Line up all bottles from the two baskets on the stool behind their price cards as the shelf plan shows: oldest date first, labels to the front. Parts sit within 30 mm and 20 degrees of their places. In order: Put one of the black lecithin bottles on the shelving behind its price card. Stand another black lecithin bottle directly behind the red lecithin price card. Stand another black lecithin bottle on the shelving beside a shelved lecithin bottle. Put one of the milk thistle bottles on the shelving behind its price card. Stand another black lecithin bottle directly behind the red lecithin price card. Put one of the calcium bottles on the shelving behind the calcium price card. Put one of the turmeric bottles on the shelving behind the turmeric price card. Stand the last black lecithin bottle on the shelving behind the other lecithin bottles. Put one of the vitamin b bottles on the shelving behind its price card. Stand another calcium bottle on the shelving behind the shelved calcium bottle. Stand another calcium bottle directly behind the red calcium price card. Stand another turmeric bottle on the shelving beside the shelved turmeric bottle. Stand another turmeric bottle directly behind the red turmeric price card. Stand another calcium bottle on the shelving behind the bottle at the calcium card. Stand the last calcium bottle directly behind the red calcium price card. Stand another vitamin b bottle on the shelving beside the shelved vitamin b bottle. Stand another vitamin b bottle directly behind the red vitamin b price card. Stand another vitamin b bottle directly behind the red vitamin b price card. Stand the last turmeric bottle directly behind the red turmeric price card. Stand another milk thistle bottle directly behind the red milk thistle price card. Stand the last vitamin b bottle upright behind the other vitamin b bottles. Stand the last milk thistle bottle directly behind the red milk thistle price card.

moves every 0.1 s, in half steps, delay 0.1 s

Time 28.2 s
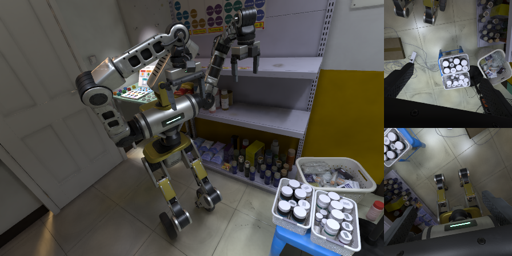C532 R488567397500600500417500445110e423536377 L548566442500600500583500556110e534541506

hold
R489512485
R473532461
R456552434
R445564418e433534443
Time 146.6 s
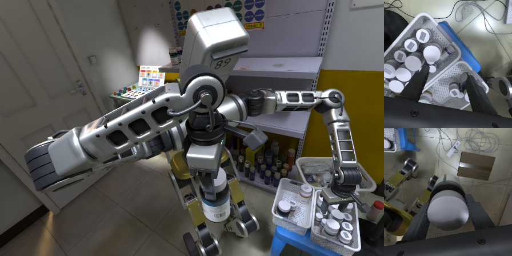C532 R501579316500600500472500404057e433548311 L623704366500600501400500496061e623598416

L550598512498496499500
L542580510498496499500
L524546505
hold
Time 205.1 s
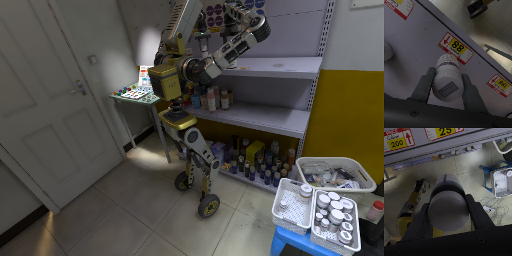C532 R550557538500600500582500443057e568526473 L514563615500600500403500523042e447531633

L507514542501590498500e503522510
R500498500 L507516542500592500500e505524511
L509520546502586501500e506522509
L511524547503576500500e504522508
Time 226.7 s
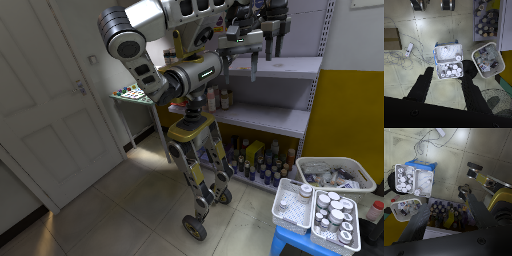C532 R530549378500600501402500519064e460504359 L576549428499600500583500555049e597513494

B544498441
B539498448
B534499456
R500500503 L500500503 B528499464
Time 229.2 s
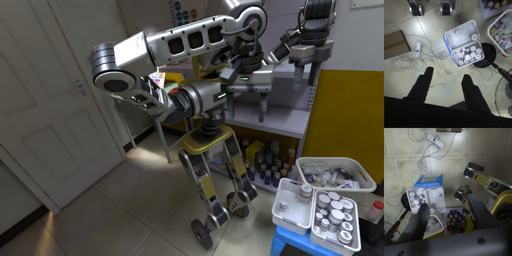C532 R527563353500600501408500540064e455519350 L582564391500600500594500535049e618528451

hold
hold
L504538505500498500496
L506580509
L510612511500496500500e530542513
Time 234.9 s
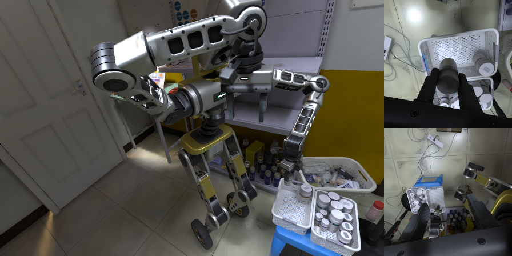C532 R527563353500600501408500540064e455519350 L593683406501600498581500558031e631589454

L490370486e513434509
L489370483e508440505
L488368482e507440504
L487368484e504440501
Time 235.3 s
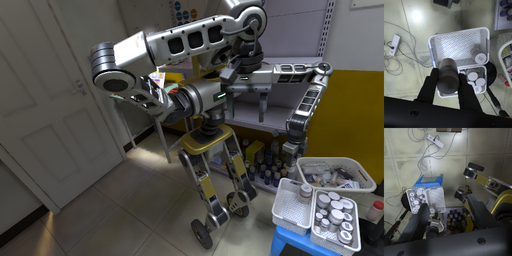C532 R527563353500600501408500540064e455519350 L591659404501600499581500559031e633579456

Re499500502 L488368485e499440497
L489368483e496442492
L488368482e494440491
L488368482
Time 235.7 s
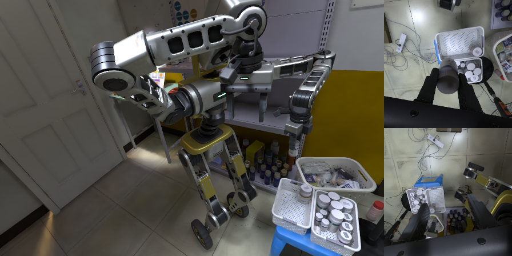C532 R527563353500600501408500540064e455518350 L588627400501600499581500559031e633563456

L488368482
L486368481503500502500
L486368481e481440478
L486366481e477434480
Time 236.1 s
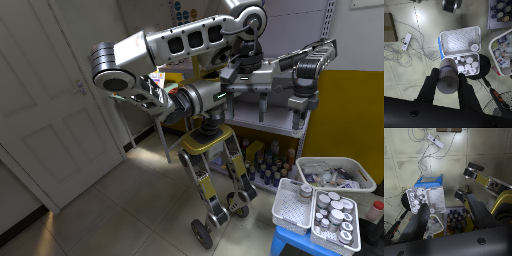C532 R527563353500600501408500540064e455518350 L586603396500600500581500559031e631554454

L486366481e473434480
L488368482
L488380485
L489398488e464440489
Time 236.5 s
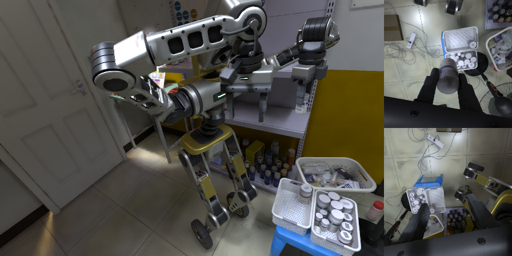C532 R527563353500600501408500540064e455518350 L584575393500600500581500559031e626541449

L492438490e472452499
L496476495
hold
hold
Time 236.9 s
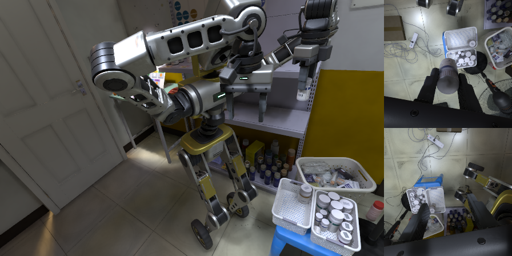C532 R527563353500600501408500540064e455518350 L583564391500600500581500559031e621532448

hold
B499500504
B497500513
B494500523
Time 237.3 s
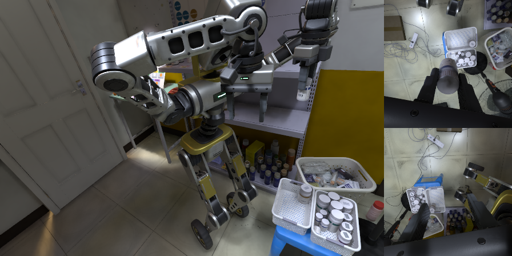C532 R528563354500600501408500539064e456518350 L583564393500600500580500560031e620532450

L501500503 B492500533
B491500541
R502500501 B489499550
R503500500 L502500501 B487499558
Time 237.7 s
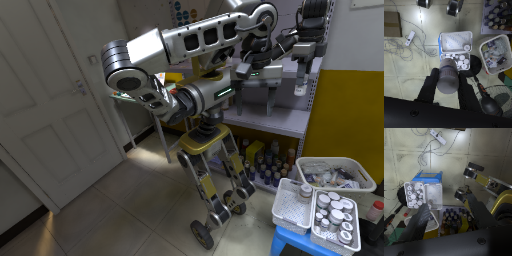C532 R536563360500600501404500527064e465518347 L586564405500600500572500569031e616533467

B485499564
B484499570
B483499575
B482499578
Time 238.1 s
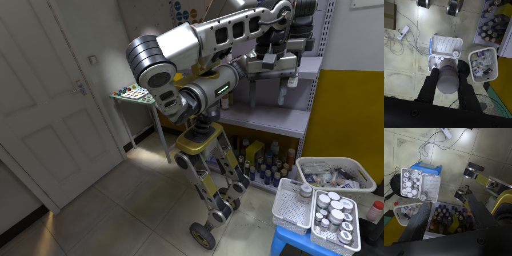C532 R548563373500600501400500507064e481518346 L588564428500600500557500582031e605533494

B481499580
B481498582
B481498582
R500500500 L500498500 B482499580
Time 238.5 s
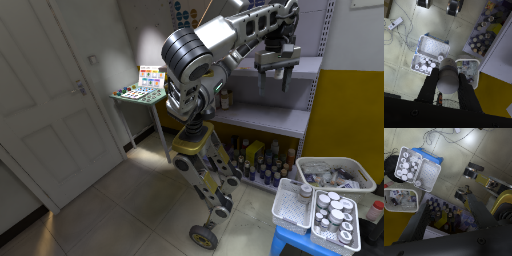C532 R558563391500600501401500483064e500518349 L584564454500600500535500594031e584533522

B483499577
B483499573
L499500498 B484499568
B486499563
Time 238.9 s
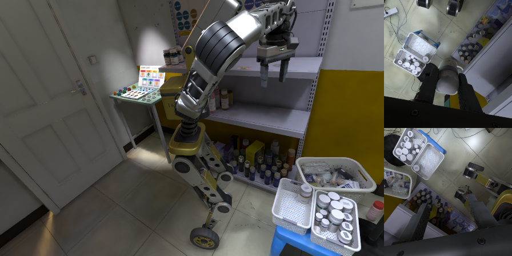C532 R563563410500600501408500462064e516518356 L574564477500600500514500599031e560533543

B488499556
B489499548
R500500498 B491500539
L500500498 B493500530
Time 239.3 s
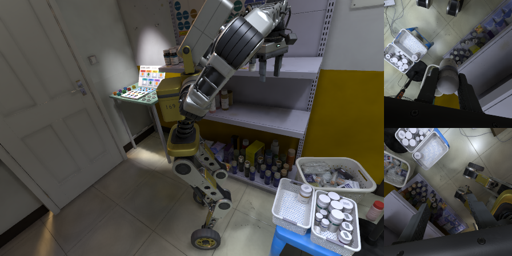C532 R564563422500600501414500448064e526518362 L565564490500600500499500600031e541533554

B495500520
B498500510
R500500496 B504500507
R500500498 L502500498 B515500516
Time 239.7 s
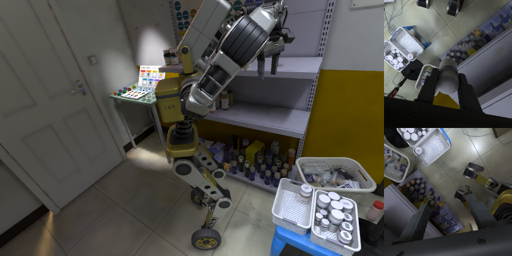C532 R565563425500600501417500445064e529518363 L563564493500600500495500600031e536533556

L504500500 B529501532
R506502504 B543502547
L504502504 B553503558
B558503565
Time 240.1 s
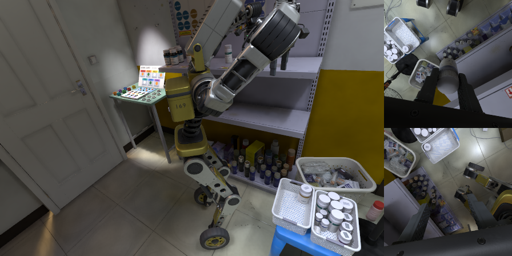C532 R585563438500600501424500435064e557518372 L575564505500600500482500598031e540533564

B560504567
B557504564
L500500502 B551503557
B541502547
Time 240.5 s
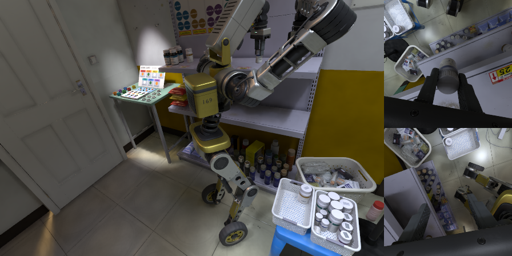C532 R609563459499600500436500423064e588518387 L587564523500600500466500594031e542533574

B529501533
L497498497 B514500516
R495498496
R496498494 L498498495
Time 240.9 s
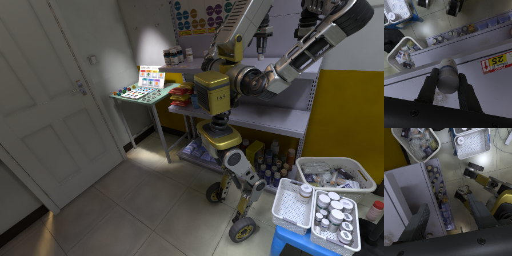C532 R619563470499600500443500418064e608518399 L592564533500600500458500591031e543533581

hold
hold
hold
hold
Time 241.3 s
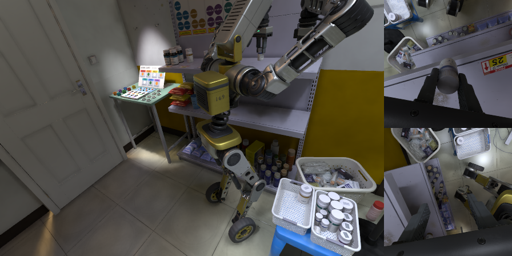C532 R618563470499600501443500418064e607518399 L592564532500600500458500591031e543533580

R504534484500498500500 L500500500500474500500
R510570470500496500500 L500500500500448500500
R515598457500496500500 L501500498500438500500
R516612450500496500500e516550450 L501500498500438500500e487484495
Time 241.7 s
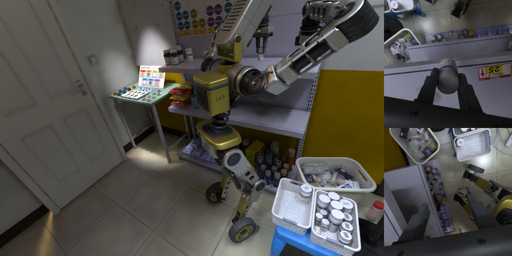C532 R620573465500600501444500417064e609522395 L592564532500600500437500578031e543532580

R515618448500494500500e512552449 L500500500500438500500
R515618448500494500500e511556451 L500498500500438500500
R517618448500494500500e514568454 L500500500500438500500
R517618448500494500500e516584455 L500500500500438500500
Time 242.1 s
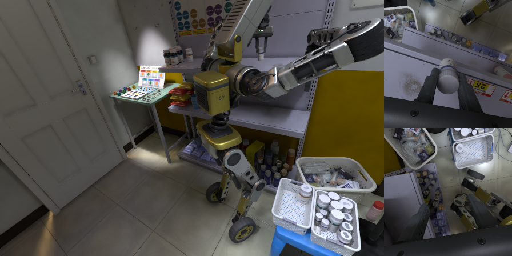C532 R624602453499600500448500414064e613537382 L592564532500600500407500536031e540528579

R517618448500494500500e513596453 L500500500500438500500
R517618448500494500500e504596454 L500498500500436500500
R517616448501494498500e493588458 L500500500500436500500
R517616448499496497500e487576462 L500500500500438500500
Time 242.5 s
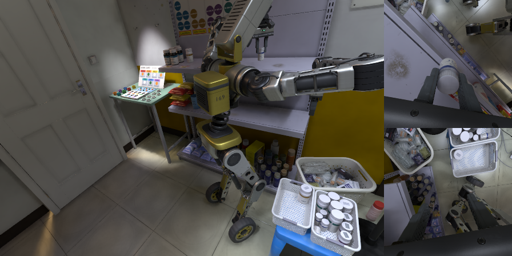C532 R628627442499600501452500412064e614557372 L592564532500600500401500490031e537525577

R515616448499496497500e482570469 L500500500500438500500
R517618448500494500500e484556476 L500500500500438500500
R517618448500494500500e486550481 L500498500500438500500
R517616448501494498500 L500500500500438500500
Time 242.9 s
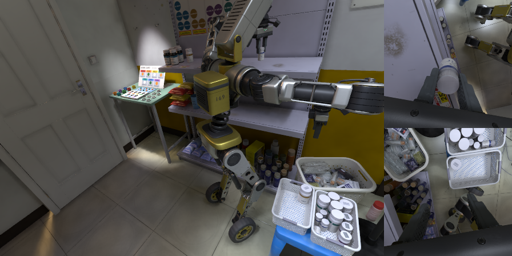C532 R631653431499600500456500410064e611570367 L592564532500600500415500447031e535522575

R517616447501494498500 L500500500500438500500
R517616447498494499500e502538505 L500498500500438500500e489480489
R517618448498494499500e510540513 L500500500500438500500
R517618448501496498500e509542515 L500500500500436500500
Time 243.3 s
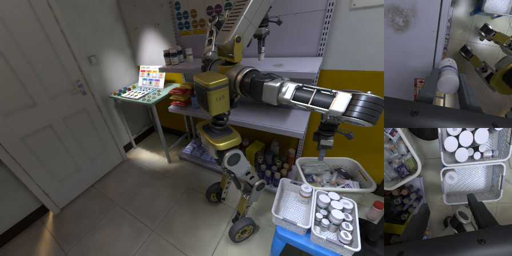C532 R635678420499600500460499408064e612578368 L592564532500600500448500414031e533518573

R518618449501496498500e514548523 L500500500500436500500
R517616448500494500500 L500500500500442500500
R516616450500494500500 L500500500500464500500
R516614450501494498500
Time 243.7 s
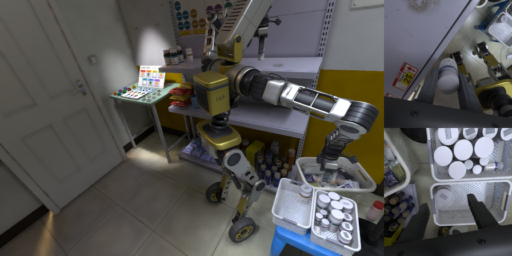C532 R639704409499600500463499407064e615590375 L592564532500600500485500401031e531516570

R514602456
R512582464501496498500
R508546480
hold
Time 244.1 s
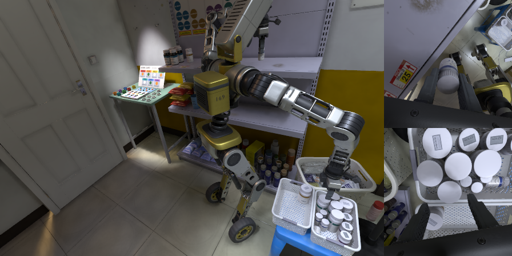C532 R641721401500600500466500406064e616602381 L592564532500600500486500401031e531516570

R503500499
hold
hold
R500526500
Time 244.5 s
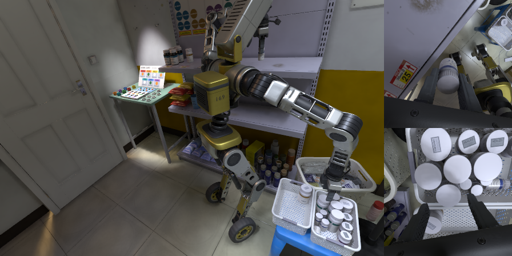C532 R641721401500600500466500406064e616602382 L592564532500600500486500401031e531516570

R498552499499500502500
R498566499
R503564499
R500552500
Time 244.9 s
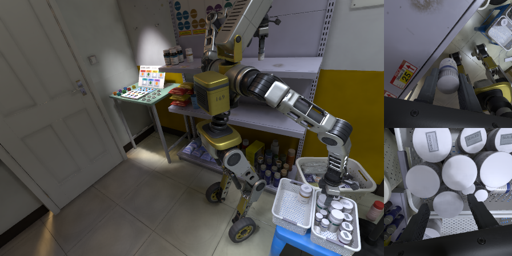C532 R641734401499600500466500406064e613614389 L592564532500600500486500401031e531516570

R500538500
R501520498
hold
hold
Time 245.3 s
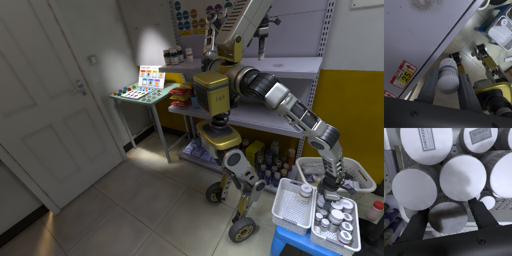C532 R641739401499600500466500406064e610619393 L592564532500600500486500401031e531516570

hold
R500500500498500499460
R500500500498500499460
R501500503500500500460
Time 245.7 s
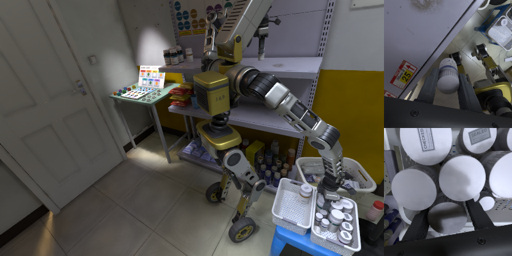C532 R641739401500600499466499406051e610619393 L592564532500600500486500401031e531516570

R500500500500500500490
R500496500500500500490 L500500500500504500500
R500474500500500500490 L500500500500524500500
R502444501e530436465 L499500502500548500500
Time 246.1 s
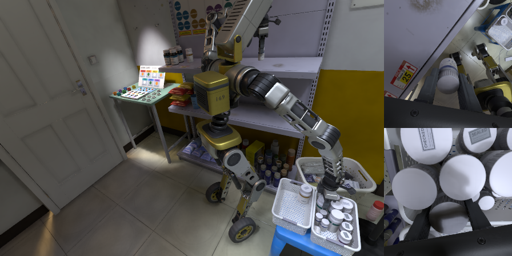C532 R641738401499600499466499406051e610619393 L592564532500600500482500402031e531516570

R502412501e536406450 L499500502500560500500
R496390500e519400432 L498500499500562500500
R496378498e494404420 L500500500500560500500
R499374502e477412424 L500500500500560500500
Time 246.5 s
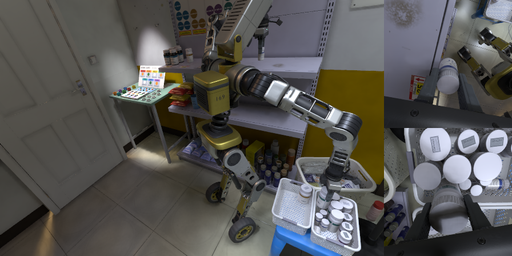C532 R641715401500600499466499406051e615597378 L592564532500600500438500421031e534520574

R498372510502500501500e471420434 L500500500500562500500
R494374519 L500500500500562500500
R490376530 L498500499500562500500
R489378539 L500500500500560500500e508512507
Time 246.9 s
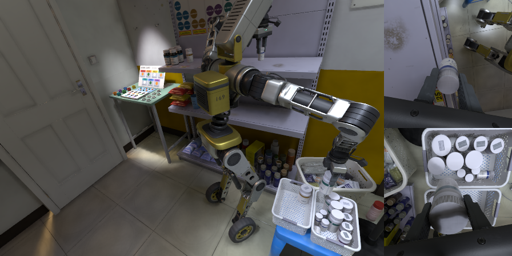C532 R640692404500600500466500406051e610584368 L592564532500600500412500452031e535522575

R488382545 L500500500500560500500
R486384550 L500500500500562500500
R484386556 L499500502500562500500
R483386558 L499500502500562500500e509510506
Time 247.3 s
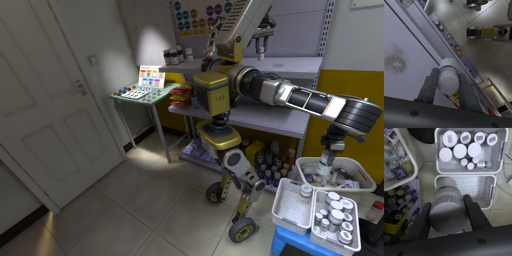C532 R636664415500600500466500406051e603576360 L592564532500600500400500502031e538526578

R481388562500500500500 L500500500500562500500
R481390562 L501500498500556500500
R481390563 L500500500500536500500
R481390563e534474527 Le501504503
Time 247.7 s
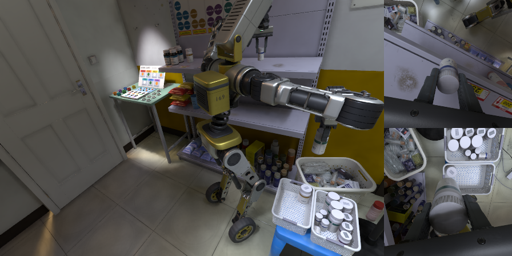C532 R632640428500600500466500406051e605573362 L592564532500600500408500539031e540528579

R481390562e540468534
R481392562e544462541
R479392563e544456546
R481390563e543446554
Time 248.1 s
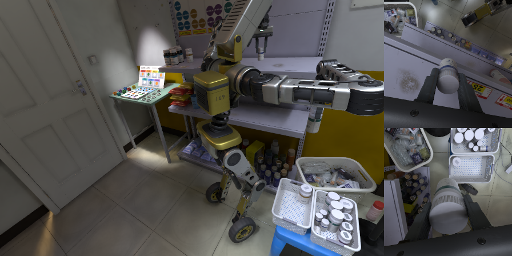C532 R627616441500600500466500406051e614565370 L592564532500600500408500539031e540528579

R481390563e539440559
R481392563
R481392563
R481392562
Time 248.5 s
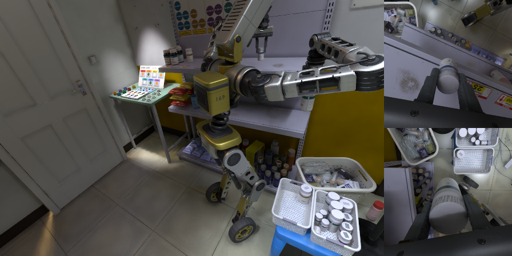C532 R623593454500600499466500406051e621552384 L592564532500600500408500539031e540528579

R481392562
R480394561
R482404555e493430564
R486420546e482432549
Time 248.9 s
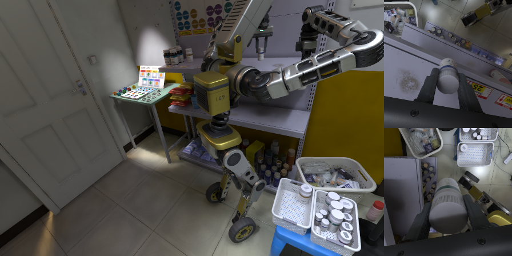C532 R618571467500600499466499406051e623538399 L592564532500600500408500539031e540528579

R491454527e483456526
R496484509e493486508
hold
hold
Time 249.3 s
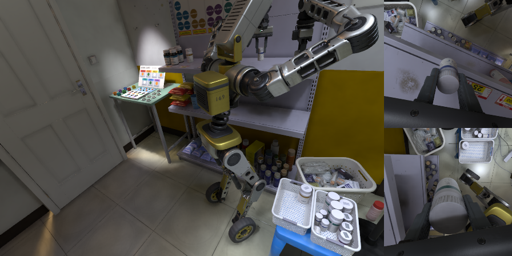C532 R617565471500600500466500406051e620532402 L592564532500600500408500539031e540529579

L495506533500492500500
L490512567500484500500e464520531
L486518598500476500500e447530539
L486518615500470500500e442538541
